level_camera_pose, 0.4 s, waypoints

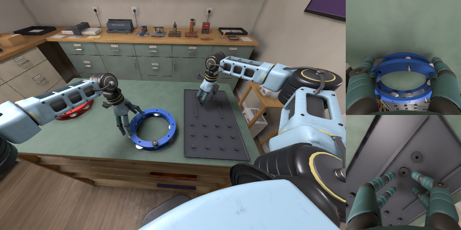R 186 449 507, 0 100 0, 79 0 62, 32, tips 18 -24 131, 19 24 131, -19 24 131, -19 -24 131. L -196 448 346, 21 98 -4, 19 0 98, 112, tips 19 66 131, 19 -66 131, -19 -67 131, -19 66 131. Base. Head -26 49. Camera 495, 0 76 66, 100 0 0
R547612377500600500579500562032t500500500i500500500m500500500r500500500 L451612337521598496519500598112t500500500i500500500m500500500r500500500 B500500500 E500500

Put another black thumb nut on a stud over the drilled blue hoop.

R548619377500600500575500566032m500499499r500501499 L451615336519598496519500598112m500512505r500492503
